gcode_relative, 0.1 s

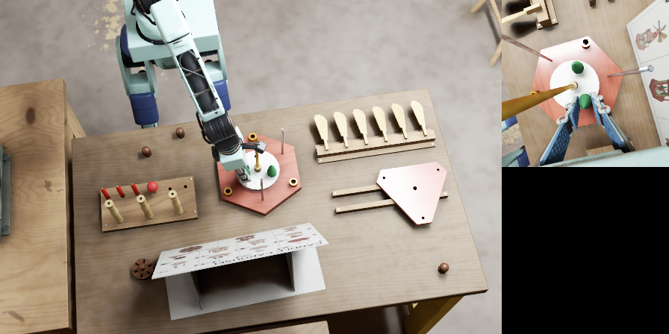R 517 172 77, 0 18 -98, 100 -1 0, 26. Base. Camera 1294 134 1747, -43 3 -90, 16 99 -4

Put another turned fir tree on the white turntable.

G91 G1 X0.1 Y-0.4 Z-1.5 A0.0 B0.0 C0.0 S1.3
